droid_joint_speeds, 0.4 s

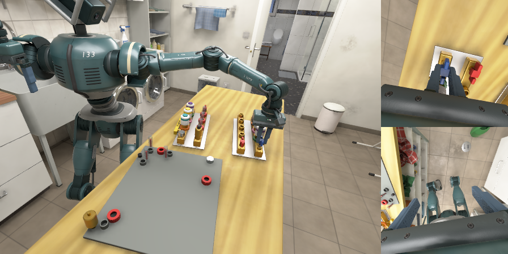R joints 122 27 -88 107 -57 98 -98, 347 -63 1152, 0 0 -100, 0 -100 0, 110. L joints 49 104 -69 60 -73 79 -52, 212 753 942, 0 0 -100, -15 -99 0, 17. Torso joints 383. Base. Camera 870 473 1383, -85 -1 -52, -5 100 6

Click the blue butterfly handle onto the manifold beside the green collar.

[0.00, 0.00, 0.00, 0.00, 0.00, 0.00, 0.00, 0.00, -0.01, -0.01, -0.06, 0.00, 0.03, -0.06, -0.01, 1.00, 0.000, 0.000, 0.000, 0.000]
